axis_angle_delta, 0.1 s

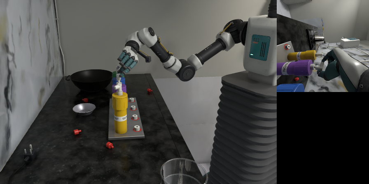R 688 -194 219, 75 15 -64, 7 95 30, 18, tips 16 24 124, 15 70 125, 6 45 63, -10 43 56, -22 42 51. Base. Camera 1072 619 503, -46 -80 -37, -87 50 0

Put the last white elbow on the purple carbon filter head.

position: 0.0 -0.1 -0.1; rotation: -1.00 0.00 0.00 2.9; gripper: 0.2; thumb: 0.1 0.7 -0.2; index: 0.1 -0.8 -0.2; middle: 0.0 0.0 0.1; ring: 0.0 0.0 0.0; little: 0.1 -0.1 0.0
base: 0.0 0.0 0.0
